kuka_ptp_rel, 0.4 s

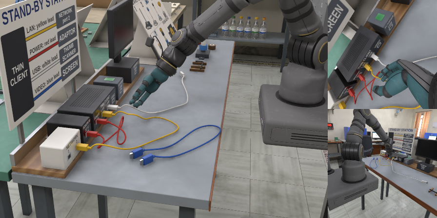R joints -49 30 -40 114 88 27 43, 546 186 89, 46 82 -36, 27 -51 -82, 22, tips 12 22 104, 18 57 105, 4 56 105. Torso joints 515. Base. Camera 301 1201 552, 14 -89 -43, -99 -16 2

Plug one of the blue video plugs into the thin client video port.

PTP_REL {A1 -15.07, A2 0.34, A3 -3.87, A4 1.59, A5 -10.53, A6 -14.40, A7 6.28}
GRIP(22.6)
